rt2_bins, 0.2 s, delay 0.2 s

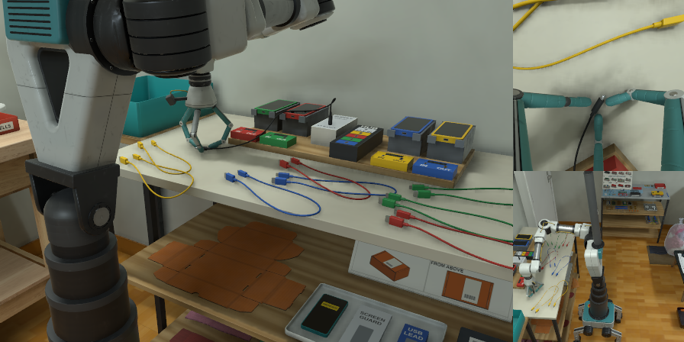R 508 133 -20, 0 0 -100, 92 40 0, 28, tips 0 -20 167, 18 10 167, -17 10 167. Base. Camera -412 -649 403, 78 51 -36, 55 -84 0

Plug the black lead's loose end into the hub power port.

0 128 128 128 128 128 128 230 128 127 127 128 128 126 128 128 126 128 128 128
